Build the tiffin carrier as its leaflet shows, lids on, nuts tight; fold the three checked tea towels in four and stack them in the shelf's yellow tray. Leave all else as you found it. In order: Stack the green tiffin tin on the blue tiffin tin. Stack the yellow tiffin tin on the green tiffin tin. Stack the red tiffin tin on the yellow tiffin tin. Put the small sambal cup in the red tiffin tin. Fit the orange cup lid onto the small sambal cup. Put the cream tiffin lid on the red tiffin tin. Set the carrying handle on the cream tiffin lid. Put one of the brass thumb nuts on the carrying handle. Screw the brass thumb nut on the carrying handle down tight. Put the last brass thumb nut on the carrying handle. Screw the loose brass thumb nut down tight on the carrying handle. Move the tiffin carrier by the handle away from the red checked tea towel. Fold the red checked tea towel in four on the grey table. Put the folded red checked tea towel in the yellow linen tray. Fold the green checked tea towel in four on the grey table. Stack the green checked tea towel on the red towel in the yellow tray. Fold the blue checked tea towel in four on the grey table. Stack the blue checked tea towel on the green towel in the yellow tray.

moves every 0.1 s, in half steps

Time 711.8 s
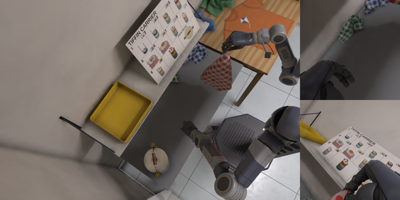C569 R560757407443582504418443506000t513539625i521547625m508550625r490543556l478542551e650793384 L515839323500600500552500415042t515482624i524425626m506425625r490460566l478461560e544737244

hold
hold
hold
hold
hold
hold
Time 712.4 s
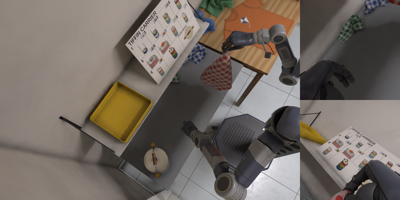C569 R560757407443582504418443506000t513539625i521547625m508550625r490543556l478542551e650793384 L515839323500600500552500415042t515482624i524425626m506425625r490460566l478461560e544737244

hold
hold
hold
L501496504
L496494514500500503500
L489492526501500504500
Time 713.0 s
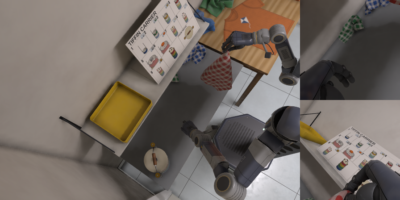C569 R560757407443582504418443506000t513539625i521547625m508550625r490543556l478542551e650793384 L515839323500600500552500415042t515482624i524425626m506425625r490460566l478461560e544737244

L482488540504498504500e498526513
L476482551505496506500e502536514
L473478559505496506500e502542517
L471474564505496506500e503550524
L472470568506494503500e506554527
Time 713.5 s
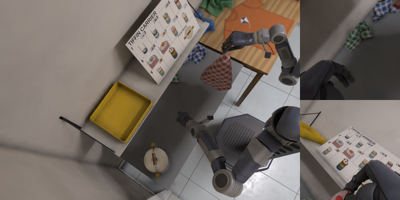C569 R560757407443582504418443506000t513539625i521547625m508550625r490543556l478542551e649793384 L507834339495600504555506417042t515482624i524425626m506425625r490460566l478461560e544747249

L474466569507492502500e508558533
L480466567509492498500e515564538
L487466563507492493500e519568542
L494468556508492488500e523568547
L502472550509494483500e527566548
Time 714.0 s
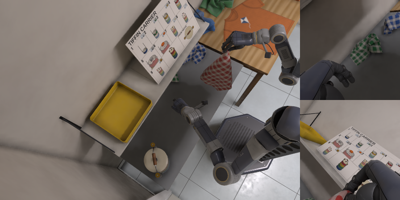C569 R560757407443582504418443506000t513539625i521547625m508550625r490543556l478542551e649793384 L502825357500599511561508421042t515482624i524425626m506425625r490460566l478461560e548764259

L511478542508496479500e533564551
L521482532510498475500e538560552
L528486526511502474500e543556550
L536490519513504472500e546550551
L543494515514506471500e547544549
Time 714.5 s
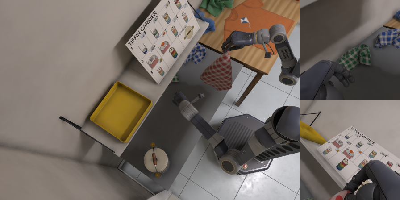C569 R560757407443582504418443506000t513539625i521547625m508550625r490543556l478542551e649793384 L509821366524595520562501422042t515482624i524425626m506425625r490460566l478461560e559780273

L548498508516508470500e549538545
L549500504516508472500e547532541
L548502500515508475500e546526536
L548502497517508477500e542522532
L546500494517508480500e538516527
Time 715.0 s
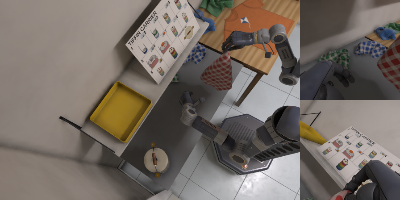C569 R560757407443582504418443506000t513539625i521547625m508550625r490543556l478542551e649793384 L523821367549581531556498417042t515482624i524425626m506425625r490460566l478461560e573789284

L540500494514506482500e531512523
L534502493511506485500e525508518
L527502494509504489500e518506514
L517500495507502493500e512504508
L510498496
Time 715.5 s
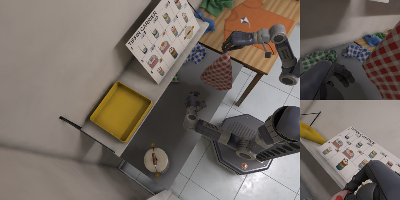C569 R560757407443582504418443506000t513539625i521547625m508550625r490543556l478542551e649793384 L531821366560572536552500415042t515482624i524425626m506425625r490460566l478461560e581791288

L504498499501502499500
hold
hold
hold
R505502512 L502500496499500501500
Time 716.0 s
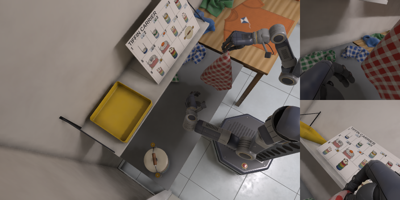C569 R560757407443582504418443506000t513539625i521547625m508550625r490543556l478542551e649793384 L532821366561570537551500414042t515482624i524425626m506425625r490460566l478461560e580791288

R509504525 L499500493498500504500
R515506538500502500500 L496500490497500506500
R517508546 L494502487497500506500
R517510549500502500500 L491502484495500507500
R517510549 L490502482495500507500
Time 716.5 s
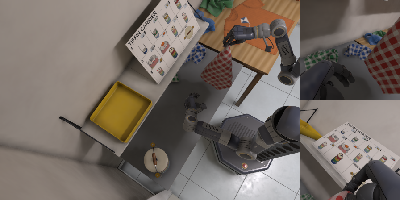C569 R564759418443582505418442507000t513539625i521547625m508550625r490543556l478542551e649793384 L530822363557574534551500414042t515482624i524425626m506425625r490460566l478461560e581791288

R519510551500502500500 L488502481495500507500
R516510550 L490504480494500508500
R514516549500502497500 L490504480495500510500
R509526543 L490502480497500508500
R496540520500502494500 L488502481495500507500
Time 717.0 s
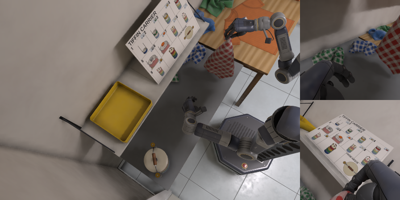C569 R567764431444582505418443508000t513539625i521547625m508550625r490543556l478542551e646793386 L526823357552580531552500414042t515482624i524425626m506425625r490460566l478461560e581791287

R485552495500502492500 L488502481494500508500
R477556478501500489500 L490504480494500508500
R473554467501498489500 L490504480497500508500
R474550465499498490500 L488504481497500508500
R474552465499500490500 L488504481494500508500
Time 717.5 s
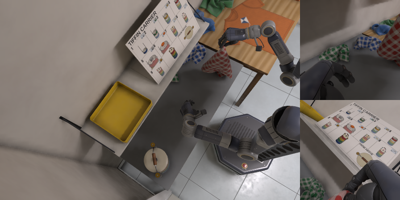C569 R561779426452588504413452508000t513539625i521547625m508550625r490543556l478542551e652793382 L522824352545585528552500414042t515482624i524425626m506425625r490460566l478461560e581791287

R474552465499500490500 L488502481494500508500
R474552465499498490500 L490502480494500508500
R474552465499498490500 L490504480494500508500
R474552465499500490500 L490504482497500508500
R474552465500500492500 L490502482497500508500
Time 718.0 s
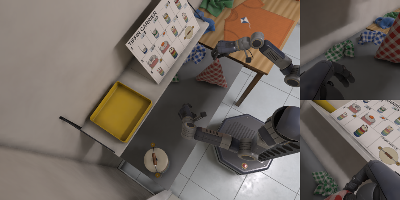C569 R553794417461592503408461507000t513539625i521548625m508550625r490543556l478542551e656793381 L518826347539589523552500414042t515482624i524425626m506425625r490460566l478461560e581791286

R474552465500498492500 L491502481494500508500
R475550463499498490500 L491502481494500508500
R475550463499498490500 L488504481495500507500
R475550463499496490500 L488504481497500508500
R474550462499496490500 L490504480495500510500
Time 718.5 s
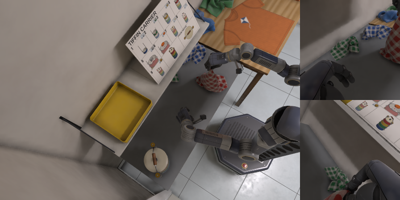C569 R546809407470595502405470505000t513539625i521548625m508550625r490543556l478542551e655793383 L514827342532593519552500414042t515482624i524425626m506425625r490460566l478461560e582791286

R475548460500496492500 L491502481494500508500
R477548459500498492500 L490502482494500508500
R477548459499496490500 L490504482495500507500
R477548459499496490500 L491504481495500507500
R475548458500496492500 L490504480495500510500
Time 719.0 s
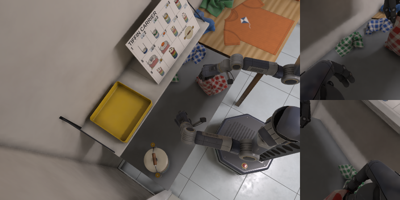C569 R539821397478598501402478502000t513539625i521548625m508550625r490543556l478542551e649793384 L511828337526595515552500414042t515482624i524425626m506425625r490460566l478461560e582791286

R475548458500496492500 L490502482495500510500
R477548459501496489500 L490502482494500508500
R478546458501496489500 L491504481494500508500
R478546458500496492500 L491504481495500507500
R477548459500496492500 L491504481495500507500
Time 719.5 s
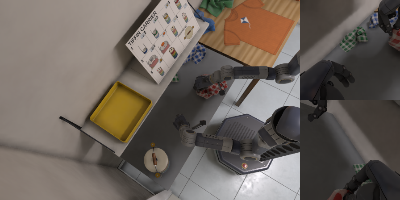C569 R531837384489599501401489498000t514539625i521548625m508550625r490543556l478542551e641792385 L507830331517598510552500414042t515482624i524425626m506425625r490460566l478461560e583791286

R477548459499494490500 L490504482495500510500
R477546459499494490500e454490491 L490504482495500510500
R478546458500496492500 L490502482494500508500
R480542456500496494500 L491502481495500507500
R482536459499496496500 L491502481497500508500
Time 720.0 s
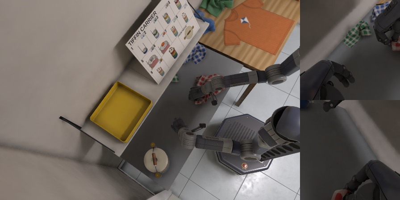C569 R525850373498600500400498494000t514539625i521548625m508550625r490543556l478542551e629789384 L503831326510599505552500414042t515482624i524425626m506425625r490460566l478461560e583792286

R484530461500494497500 L492504483494500508500
R483526464500494497500 L491504484494500508500e499498490
R485524465500494500500 L491502484495500507500
R488520465 L492502485495500507500
R489518467500496500500 L495502488497500506500
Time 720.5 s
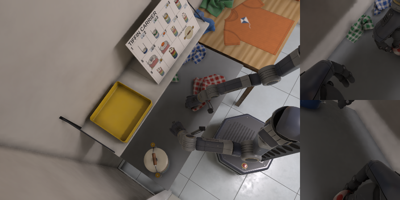C569 R520858362500600500401500489000t513539625i521548625m508550625r490543556l478542551e619785381 L499832321503600501552499414042t515482624i524425626m506425625r490460566l478461560e584791284

R490516471500496500500 L496500490498500504500
R491512478499496501500 L497500494498500504500
R496506487 L500500497
hold
hold
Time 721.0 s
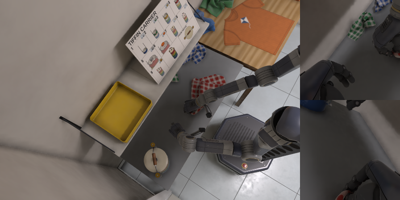C569 R517861357500600500401500486000t513539625i521548625m508550625r490543556l478542551e614782379 L498833319500600500552500415042t515482624i524425626m506425625r490460566l478461560e584792285

hold
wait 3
R503496503
hold
hold
hold
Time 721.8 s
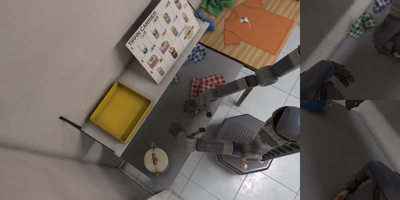C569 R517860358500600500401500486000t513539625i521548625m508550625r490543556l478542551e615783379 L498833319500600500552500415042t515482624i524425626m506425625r490460566l478461560e584792285

R504504499t504523491i499490496m497490495r500500501l500500501
R503506497t503514495i500496498m498495497r500499504l500500503
R501508499t502497498i502511501m499508499r500498508l501498506
R500508500t502501499i501510502m499504499r500499506l501497507
R501506499t502492499i501516500m499513500l500499503
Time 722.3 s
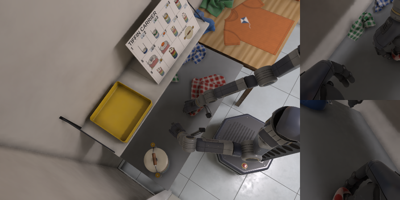C569 R517863357500600500401500486002t515539624i524556626m506555625r490541563l479539557e613782379 L498833319500600500552500415042t515482624i524425626m506425625r490460566l478461560e584792284

R503506500t500485501i500518499m499516501r500500502l500500502
Ri500512499m500513500r500500502l500500502
R503500500t500492500m500507500l500500502
Rr500500502l501500501
Rr500499501l501500501
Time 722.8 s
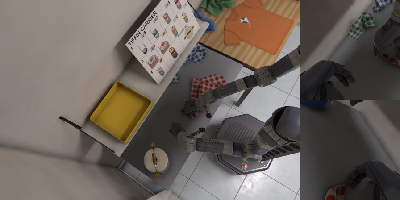C569 R517864357500600500401500486030t515525624i524569625m506570625r490541566l479540559e613781378 L498833319500600500552500415042t515482624i524425626m506425625r490460566l478461560e584792285

hold
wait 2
R503496500t500499500
R500486500
R500474500t500498500i500502500m500502500
R500460500
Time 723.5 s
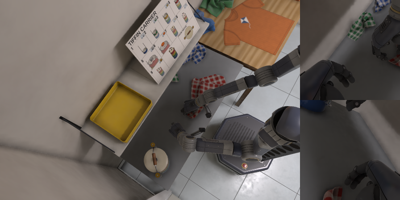C569 R517860357500600500401500486032t515523624i524570625m506571625r490540566l479539560e614782379 L498833319500600500552500415042t515482624i524425626m506425625r490460566l478461560e584792285

R500448500t500497500i500503500m500503500
R500438506
R505440517t500498500i500502500
R516456542500502500500m500501500
R529476565500504500500
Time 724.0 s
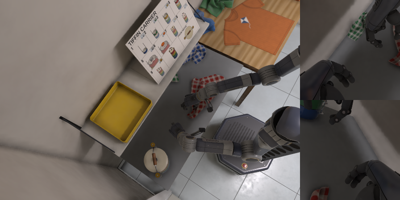C569 R518846363500600500401500487037t515521624i524573625m506573625r490540566l479539560e619785381 L498833319500600500552500415042t515482624i524425626m506425625r490460566l478461560e584792285

R539490576500504500500
R538496578500504500500
R538500578500506500500
R538500578501506499500
R540500580501504499500
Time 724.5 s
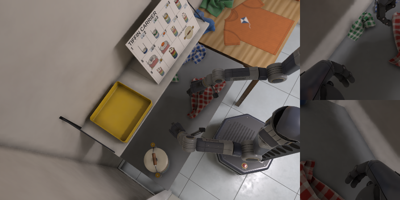C569 R529846385500600500400500492038t515521624i524573625m506573625r490540566l479539560e631790386 L498833319500600500552500415042t515482624i524425626m506425625r490460566l478461560e584791284

R540498580500504500500
R540498580500504500500
R538500578500504500500
R537500577500504500500
R537500574500504500500
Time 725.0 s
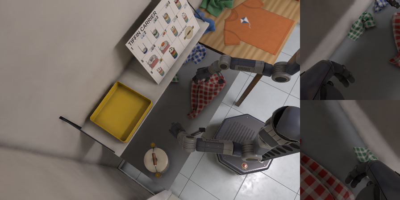C569 R539845406500600500400499496038t515521624i524573625m506573625r490540566l479539560e639792388 L498833319500600500552500415042t515482624i524425626m506425625r490460566l478461560e584791284

R532498565501504499500
R527498554501504499500
R521500538
R514500525
R508500515500502500500
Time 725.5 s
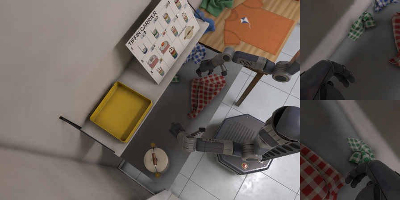C569 R544846418500600500400500498038t515521624i524573625m506573625r490540566l479539560e641792389 L498833319500600500552500415042t515482624i524425626m506425625r490460566l478461560e584791284

hold
hold
R501498499
hold
hold
hold
R501498499
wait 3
R503502497500494500500 L507502507
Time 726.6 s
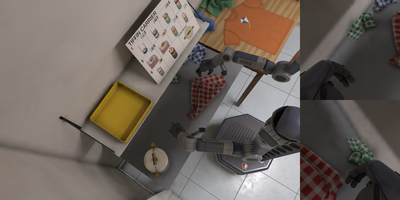C569 R544845418500600500400500499038t515521624i524573625m506573625r490540566l479539560e640792389 L498833319500600500552500415042t515482624i524425626m506425625r490460566l478461560e584791284

R503506497500490500500 L509508516500498500500t500499500i500502500
R503508494500486500500 L514516528500496500500i500501500m500501500
R505510493500480500500t500501500 L518520535500496500500i500502500
R505512493500478500500t500500501 L522526542499494501500t500494499i499504499m500503499l501500499
R503512492499478501500 L523530549499492501500t500497500i500502500m500502500l501500500
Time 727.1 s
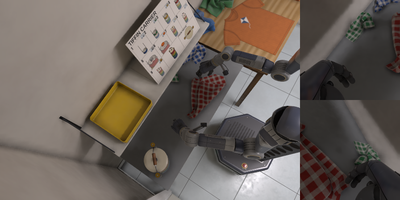C569 R545848416500600500401500483037t515521624i524573625m506573625r490540566l479539560e639792390 L501838327500600499555499417039t515480624i524427626m506426625r490460566l478461560e588792288

R505512490499476501500t500499500 L525534555500492500500t500494499i500504499m500503499l500500499
R506512492500476500500i500499500m500499500 L527536557501492501500t500499500i500501500m500502500l500500501
R503512492500478500500t500500499 L528536555501492501500t500496500i500503500m500502500l500500499
R502512490500478500500 L528534555500492500500t500500501i500501501m500502501l501500500
R505512490500476500500 L527534557500494500500t500496500i500502500m500502500
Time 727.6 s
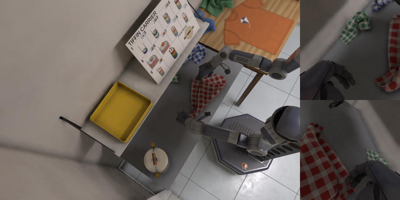C569 R545851414500600500407500464037t515521624i524573625m506573625r490540566l479539560e636791392 L508847341500600500561500421030t515475624i524431625m506429625r490460566l479461559e594793292

R505512490500476500500 L525534555501494501500t500500501i500501500m500502500
R503512492500478500500 L524536551500492500500
R503512492500478500500 L521536541500494500500t500501500m501500500
R503512492500476500500 L513534526501496501500m500500501
R505514490500478500500 L509534513
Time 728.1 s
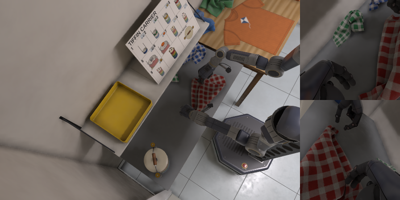C569 R546856412500600500418500442037t515521624i524572625m506572625r490540566l479539560e632789395 L514858355500600500565500424028t515474624i524432625m507431625r490460566l479461559e593793292

R503522492500482500500 L504528504
R503530494500488500500 L501522501m500500499
R503530497500494500500 L501520499
R503526497 L501520499
R503524500 L503520500
